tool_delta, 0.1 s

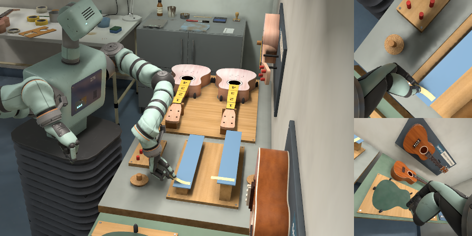R -275 648 913, 0 100 0, 76 0 -65, 0, tips 17 37 67, 15 39 104, 5 37 62. L -3 876 1148, 80 57 -16, 56 -82 -11, 0, tips 13 -34 104, 14 -44 105, 5 -37 60. Base. Camera 934, 1 49 87, 100 -2 0

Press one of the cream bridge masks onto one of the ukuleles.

R500500500500500500500t500500500i500502501m500500500 L501526487500500500501t501496498i501504499m500500499 B500500500
